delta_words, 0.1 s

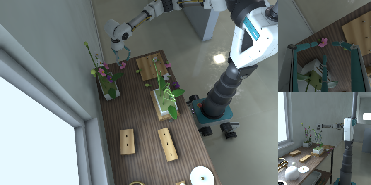R -226 1002 789, -1 100 -1, 73 0 -68, 60, tips 0 -36 200, 31 18 200, -31 18 200. Base. Camera 1079, -9 88 47, 99 10 0

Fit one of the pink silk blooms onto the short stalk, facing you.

R right 2 down 5 near 2 tipaway 5 tipleft 5 open 3t500499500i502501500m499501500 B500500500
